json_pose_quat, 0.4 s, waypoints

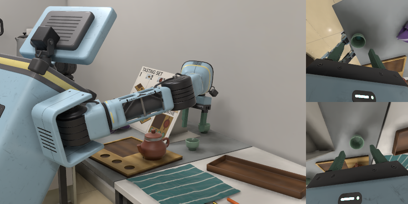R 630 -237 94, -16 -1 -99, 0 -100 1, 75. L 381 241 91, -12 -14 -98, 72 -69 1, 74. Base. Camera -592 -1235 579, 69 68 -24, 70 -71 0
{"right": {"position": [0.630, -0.237, 0.094], "rotation": [0.003, 0.997, -0.001, -0.081], "gripper": 0.075}, "left": {"position": [0.381, 0.241, 0.091], "rotation": [0.041, 0.916, 0.390, -0.085], "gripper": 0.074}, "base": [0.000, 0.000, 0.000]}

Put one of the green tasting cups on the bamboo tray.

{"right": {"position": [0.627, -0.238, 0.031]}, "left": {"position": [0.381, 0.240, 0.091]}}
